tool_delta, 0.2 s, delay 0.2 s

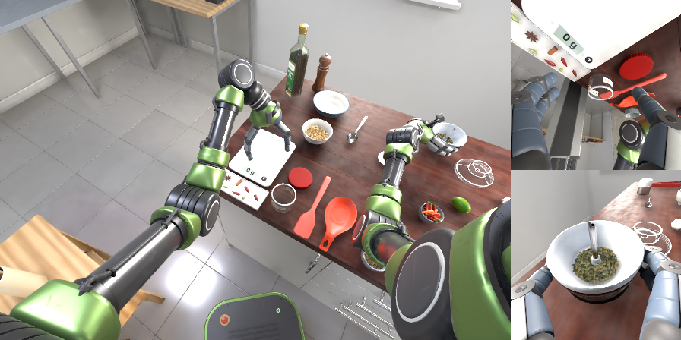R 673 639 560, 94 35 0, 0 -1 -100, 99, tips 0 -58 145, 12 58 147, -12 58 147. L 40 569 451, 9 91 -41, 97 0 23, 104, tips 0 61 145, 12 -60 147, -12 -60 147. Base. Head -9 56. Camera 696, 0 83 55, 100 0 0

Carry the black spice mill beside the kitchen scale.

R509464401527500490485t500529499i500476500m500476500 L500499500t500499500i500500500m500500500 B500500500
